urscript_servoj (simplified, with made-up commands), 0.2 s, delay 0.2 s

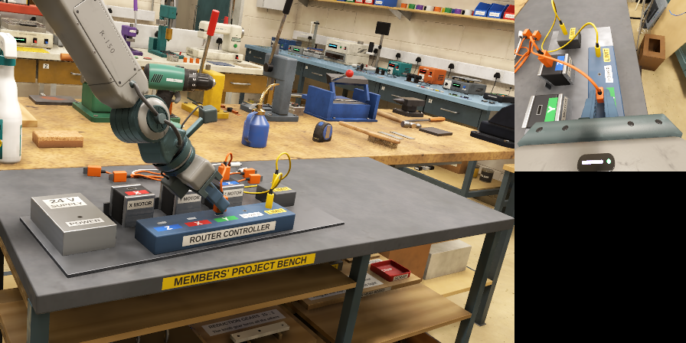R joints 32 22 20 125 -39 -14 -161, 607 -94 66, 74 5 -67, 8 -100 2, 12. Torso joints 469. Base. Camera 110 -858 398, 58 77 -28, 82 -56 15
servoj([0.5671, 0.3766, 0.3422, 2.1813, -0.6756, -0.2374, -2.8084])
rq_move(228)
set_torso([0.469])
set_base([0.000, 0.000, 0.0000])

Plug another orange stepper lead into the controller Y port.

servoj([0.4816, 0.3986, 0.2441, 2.1800, -0.7022, -0.2694, -2.7708])
rq_move(255)
